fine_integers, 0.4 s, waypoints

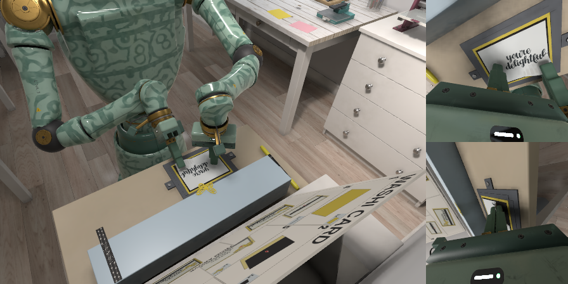R 492 -46 24, 76 -2 -65, -65 1 -76, 0. L 528 44 22, 1 0 -100, -60 -80 0, 0. Base. Camera 945 -219 616, -58 36 -73, 53 85 0
49243,-4562,2437,-16942,17277,-7985,17,52807,4368,2159,29779,-9993,129,0,0,0,0

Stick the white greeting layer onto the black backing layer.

49175,-4578,2459,-16901,17278,-7932,39,55782,4267,1940,29050,-12001,166,0,-7,9,-3
